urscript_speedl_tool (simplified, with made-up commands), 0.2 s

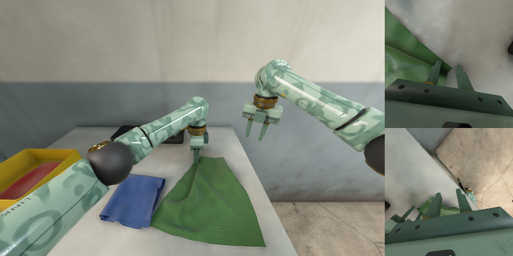R 233 277 398, 0 100 1, 87 0 -50, 35. L 15 386 395, -1 100 -7, -1 7 100, 36. Base. Head 0 32. Camera 1242, 0 52 85, 100 0 0

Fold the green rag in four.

right: speedl(in_tool([0.000, 0.000, 0.000, 0.00, 0.00, 0.00]), a=5)
right: rq_move(173)
left: speedl(in_tool([0.000, 0.000, 0.014, 0.00, 0.00, 0.00]), a=5)
left: rq_move(171)
set_base([0.000, 0.000, 0.00])
set_head([0.00, 0.00])
